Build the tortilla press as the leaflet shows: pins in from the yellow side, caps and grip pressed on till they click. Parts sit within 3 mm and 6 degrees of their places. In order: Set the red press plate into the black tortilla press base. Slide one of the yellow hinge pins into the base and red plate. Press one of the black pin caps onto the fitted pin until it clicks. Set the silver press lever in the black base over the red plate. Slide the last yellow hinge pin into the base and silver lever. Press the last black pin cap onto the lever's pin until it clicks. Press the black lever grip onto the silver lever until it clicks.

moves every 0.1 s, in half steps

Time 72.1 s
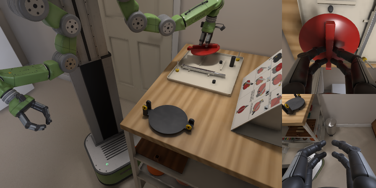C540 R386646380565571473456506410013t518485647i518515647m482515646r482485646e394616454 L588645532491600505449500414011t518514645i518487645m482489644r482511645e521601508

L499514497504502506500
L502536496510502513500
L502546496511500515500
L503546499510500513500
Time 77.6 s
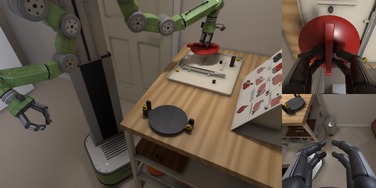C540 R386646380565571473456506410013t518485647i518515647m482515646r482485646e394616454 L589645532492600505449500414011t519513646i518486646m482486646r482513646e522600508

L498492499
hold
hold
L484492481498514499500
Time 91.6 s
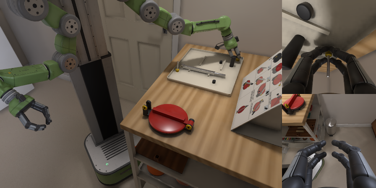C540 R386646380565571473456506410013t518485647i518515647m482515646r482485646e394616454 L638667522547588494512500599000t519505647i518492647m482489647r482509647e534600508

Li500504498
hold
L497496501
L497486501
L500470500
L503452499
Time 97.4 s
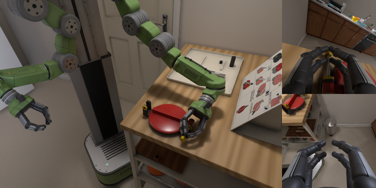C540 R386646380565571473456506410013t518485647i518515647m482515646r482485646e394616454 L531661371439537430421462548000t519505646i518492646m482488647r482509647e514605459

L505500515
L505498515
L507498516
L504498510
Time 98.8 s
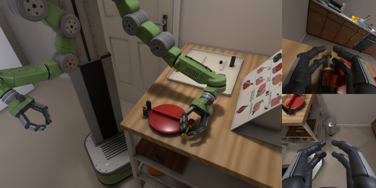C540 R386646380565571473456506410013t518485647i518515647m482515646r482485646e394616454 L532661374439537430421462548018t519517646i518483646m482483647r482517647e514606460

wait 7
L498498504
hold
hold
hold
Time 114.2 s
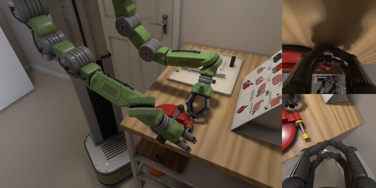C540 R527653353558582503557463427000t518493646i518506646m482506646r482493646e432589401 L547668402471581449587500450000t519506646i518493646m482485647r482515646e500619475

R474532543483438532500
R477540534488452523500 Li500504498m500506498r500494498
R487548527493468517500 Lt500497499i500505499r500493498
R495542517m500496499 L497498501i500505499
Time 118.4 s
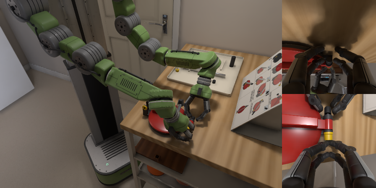C540 R530666372541590512582469453000t518496646i518506646m482505645r482495645e442588406 L545667399470581449586499449027t518522646i518480646m482481646r482521647e499618474

R495498502t500529480i500459469m500463472r500537472
Rt500532477i500455463m500459466r500541467 L501498507i500497501m500496501
Rt500535474i500452458m500456461r500544462 L505498513i500498501
Rt500537470i500450452m500453455r500546456 L507498516i500499501
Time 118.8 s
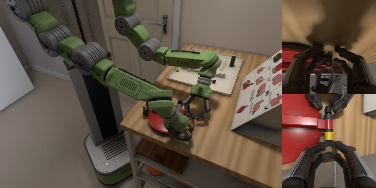C540 R530666372541590512582469453000t518497646i518505646m482505645r482496645e441588406 L546667400470581449586499449029t518522646i518477646m482478647r482521647e499618474

Rt500532475i500454460m500458463r500541464 L505498515m500501500
Rt500527480i500461469m500464472r500535473 L502498510i500501501
Rt500520486i500468478m500472480r500527481
Rt500514491i500476486m500480488r500519488
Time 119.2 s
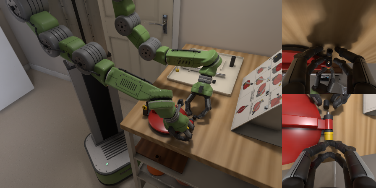C540 R530666372541590512582469453000t518496645i518506646m482505645r482496645e442588406 L547667402470581449586499449029t518522646i518477647m482478647r482521647e499618475

Rt500507495i500486493m500490494r500509494 Lt500498500i500504500m500503500r500497500
Rt500500499i500497498m500500499r500499499 Lt500496500i500507499m500505500r500495500
Rt500500499i500499499m500501500r500498500 Lt500496500i500507499m500505500
Lt500496500i500507499m500505500r500495500
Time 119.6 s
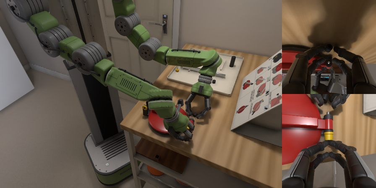C540 R530666372541590512582469453000t518493645i518506646m482507645r482493644e442588406 L547667402470581449586500449020t518518646i518482647m482482647r482517647e499618475

Lt500496500i500506500m500505500r500495500
Rt500495501i500504501m500506502r500494502 Lt500496500i500505500m500505500r500495500
Rt500497501i500502501m500502502r500496502 Lt500501500i500500499m500505500r500495500
Rm500501501r500498501 Li500500499m500505500r500495500
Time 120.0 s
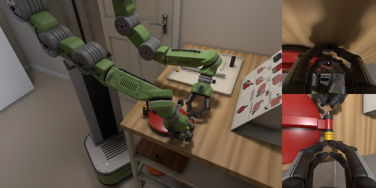C540 R530666372541590512582469453002t518490646i518508647m482510647r482489646e442588406 L547667402470581449586499449016t518516647i518484647m482488647r482512647e499618475

Ri500499500m500498500 Lm500506500r500495500
Rt500501500m500497500r500502500 Lm500506500r500495500
Rt500502500i500498500m500496500r500502500 Lt500499500i500501500m500502499r500498499
Rt500504498i500492496m500492496r500507497 Lt500486494i500519492m500518490r500482490
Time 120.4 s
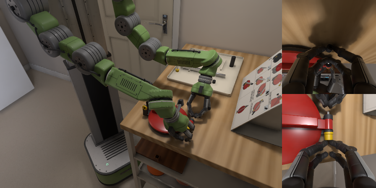C540 R530666372541590512582469453001t518491646i518507647m482507647r482490646e442588406 L547667402470581449586499449018t518518647i518484646m482493647r482507647e499618475

Rt500520488i500470480m500471480r500529482 Lt500478491i500529486m500527483r500472483
Rt500532477i500456461m500457462r500543464 Lt500481491r500474484
Rt500526482i500463470m500464471r500537472 Lt500481491i500528485m500526484r500474484
Rt500519487i500471479m500472480r500529481 Lt500483492i500527486m500525485r500475485
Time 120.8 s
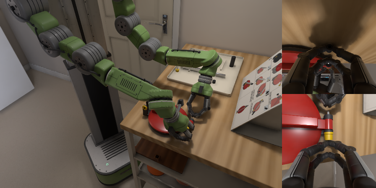C540 R530666372541590512582469453000t518494644i518503644m482503644r482494644e442588406 L547667402470581449586499449011t519514645i518487646m482495645r482505645e499618475

Rt500513492i500479487m500480487r500520488
Rt500506496i500488493m500489493r500511494
Rt500499500i500498499m500499499r500501499
Rt500496501i500503501m500503501r500497501
Rm500503501r500497501
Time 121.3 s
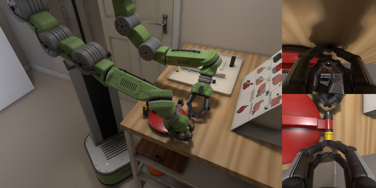C540 R530666372541590512582469453000t518490645i518504644m482505644r482492644e442588406 L547667402470581449586499449011t519514646i518487646m482495645r482505645e499618475

Rt500499500
Rt500513493i500482490m500482490r500518490
Rt500528483i500464472m500463472r500537473
Rt500532477i500459462m500459463r500542464
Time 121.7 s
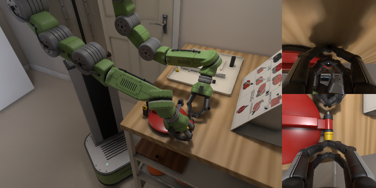C540 R530666372541590512582469453000t518493643i518502643m482503643r482494643e442588406 L547667402470581449586499449011t519514646i518487646m482495645r482505645e499618475

R498498506t500525483i500466472m500466473r500534474 L495496496
R501498509t500518488i500473480m500474481r500526482 L491496490
R504498512t500511493i500481488m500482488r500518489 L490498487
R505498515t500520487i500470477m500471478r500530479 L490498487
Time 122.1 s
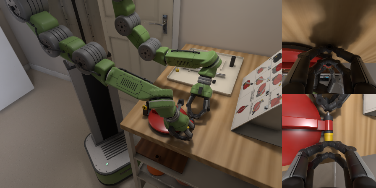C540 R530666373541591512582469452000t518493643i518502643m482503642r482493643e442588406 L545667399470581449586499449011t519514646i518487646m482495645r482505645e499618474

R506498518t500532475i500458459m500459460r500542461 L489498489
R507498520t500533476i500458460m500458461r500543462 L490496492t500481491i500529484m500528483r500473483
R507498525 L491496490t500477488i500534479m500532478r500468478
R508498527i500457461m500458462r500543463 L490496487t500473485i500539474m500537473r500464473
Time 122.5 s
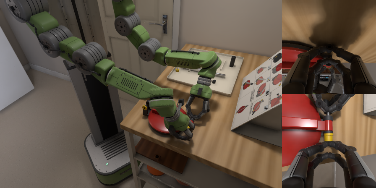C540 R530666373540591511582469452000t518494642i518502642m482503642r482494642e442588407 L545667399471581449586500449010t519514645i518487645m482495645r482505645e499618474

R510498528t500533477 L488496486t500469481i500543469m500540467r500460467
Rm500457462r500544463 Lt500466478i500546464m500544462r500457462
Lt499464475i500549459m500546457r500454457
R509498525t501533476i500456460 L488496482t499464475
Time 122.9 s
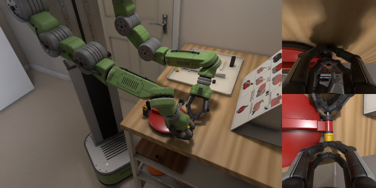C540 R531666373540591511582469452000t518494643i518503642m482503643r482494643e442588407 L545667399471581449586500449009t519513645i518487645m482495644r482504644e499618474

Rm500456461r500545462 L488496482
Rt501534476i500455460m500456460r500545461
hold
R505498519 L489496485
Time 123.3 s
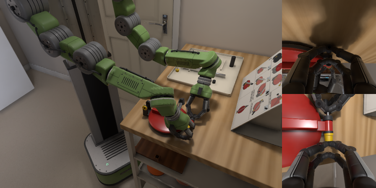C540 R531666373540591511582469452000t518494643i518503643m482503643r482494643e442588407 L545667399470581449586500449009t518512645i518487645m482495644r482504644e499618474

R502500512i500455459 L492496488
R498500506 L493496491
R496500500 L495496496t500470482i500543470m500540468r500460468
R496498500t500534475i500454458 Lt500488495i500519492m500518491r500482491
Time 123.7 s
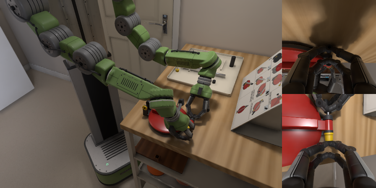C540 R530666373541591512582469453000t519495643i518503644m482503643r482494643e442588406 L545667399470581449586500449010t518513645i518487646m482495644r482504644e499618474

R495498502 Lt500501500i500500501m500500501r500499500
Lt500501500i500499500m500499500r500501500
Ri500454457 Lt500501499i500499499m500499499r500501499
Lt500501500i500499499m500499499r500501499
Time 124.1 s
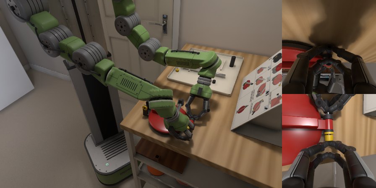C540 R530666373541590512582469452000t518495643i518504644m482503643r482494643e442588406 L545667399470581449586499449015t518515645i518484646m482493645r482507645e499618474

Lt500505500i500496499m500494500r500505500
Lt500511501i500491500m500482501r500517501
Lt500510501i500492500m500479501r500520501
Rt500530479i500456463m500459465r500542466 Lt500505501i500496501m500487501r500512501
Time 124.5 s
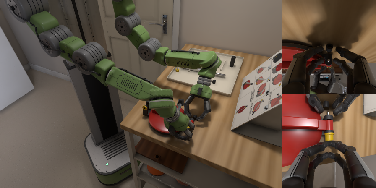C540 R530666373541590512582469453000t518495644i518504644m482503643r482494643e442588406 L545667398470581449586499449033t518525646i518476646m482477645r482523646e499618474

Rt500533475i500454457m500456459r500545460 Lt500499501m500496501
hold
hold
Lm500499501
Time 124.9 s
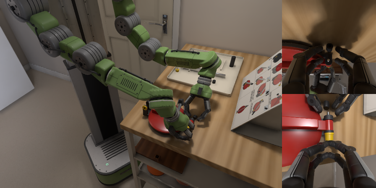C540 R530666373541590512582469453000t518495644i518503644m482503643r482494643e442588406 L545667398470581449586499449031t518524647i518476647m482477646r482525646e499618474

L497498501
Rt501531478i500457461m500459464r500542465
Rt501525483i500462470m500465472r500536473 Lm500498501
Rt500519488i500469479m500472481r500529481
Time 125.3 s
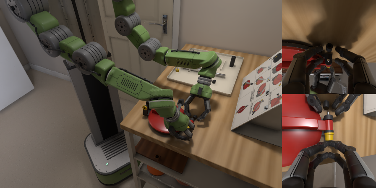C540 R530666373541590512582469453000t519494644i518503644m482503643r482494643e442588406 L545667398470581449586499449031t518524647i518476647m482476647r482525646e499618474

Rt500523485i500466474m500468476r500533477
Rt500531477i500456460m500458462r500543463
hold
Rt500527482i500461469m500463471r500537472 L497496501
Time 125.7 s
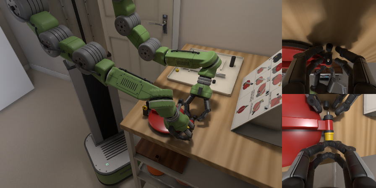C540 R530666373541590512582469453000t519494644i518503644m482503643r482494643e442588406 L545667398470581449586500449031t518524647i518476647m482476647r482525646e499618474

Rt500522487i500468477m500470479r500531480 L497482501
Ri500467476m500468478r500532479 L497466501503502497500t500498500i500502500m500502501r500499501
Rt500527484i500462471m500464473r500537474 L497472501504502495500t500497499i500504499m500505499r500497500
Rt500526484i500463472m500465474r500536474 L497488501t500491497i500514496m500515495r500487496
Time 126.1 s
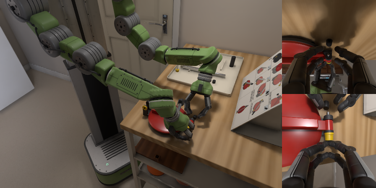C540 R530666373541590512582469453000t519494644i518503644m482503644r482494644e442588406 L545662399472582451586499449026t518521646i518479646m482479647r482523646e499617473

Rt500521488i500470480m500471481r500529482 Lt500498499i500503499m500504498r500497499
Rt500520489i500470481m500472483r500528483 Lt500502501i500497501m500497501r500501501
Rt500524485i500465474m500466476r500534477
Rt500529481i500459467m500461469r500539470 L502492505520512482500
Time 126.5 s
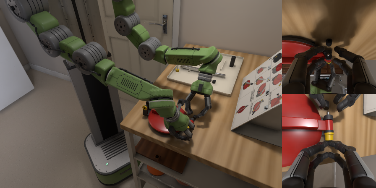C540 R530666373541590512582469453000t519494645i518503645m482503644r482494644e442588406 L545662399472584453585499447026t518521646i518480646m482479647r482521646e499617473

Rt500524486i500466476m500468477r500533478 L510482513551532456500
Rt500518491i500473484m500475485r500526486 L514478514558538448500
Rt500516492i500475486m500477487r500524488 L511484511549532460500
Rt500499502i500500502m500502503r500499502 L505494509537522474500
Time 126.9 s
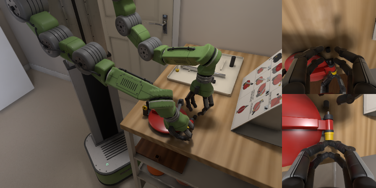C540 R530666373541590512582469453000t519493645i518504645m482503645r482493645e442588406 L549660403495600492568498427027t518521647i518479646m482479647r482521647e499612463

Rt500502501m500501502r500502501 L504496506525516482500
Rr500503501 L502498505513510490500
Rt500517491i500476486m500476486r500524487
Rt500528482i500461471m500461472r500538473 L497498501501500498500
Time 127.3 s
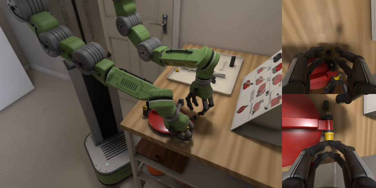C540 R530666373541590512582469453000t518494646i518505647m482504646r482494646e442588406 L550660404501600501564500423027t518521647i518479646m482479647r482521647e499611460

Rt500521488i500469480m500470481r500530481
Rt500519489i500472482m500472483r500527483
L497506501
L497520501
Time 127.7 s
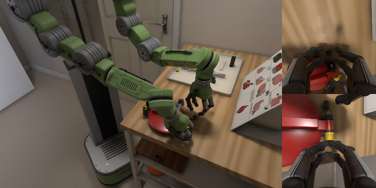C540 R530666373541590512582469453000t518495646i518504647m482504646r482494646e442588406 L550661403501600501564500423027t518521647i518479646m482479647r482521647e499611460

L497528501501498498500
L497530501m500501500
L497528501
L497526501
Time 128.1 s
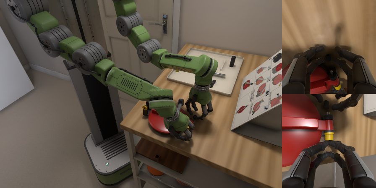C540 R530666373541590512582469453000t518495646i518504647m482504646r482494646e442588406 L550668403502600502565500424027t518521647i518479646m482479647r482521647e498613461

L497518503
hold
hold
Lm500501500r500499500
Lt500495500i500505500m500505500r500495500
